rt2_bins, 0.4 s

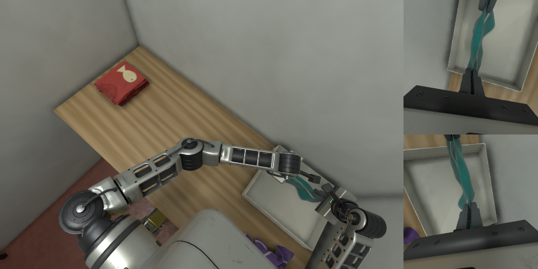R 551 -298 966, 35 18 -92, 93 -1 35, 5. L 550 -156 968, 35 -29 -89, -93 0 -36, 3. Base. Camera 218 61 1653, 31 17 -94, 64 -77 8

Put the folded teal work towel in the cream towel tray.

0 130 117 108 126 126 128 242 130 116 109 127 126 128 245 128 128 128
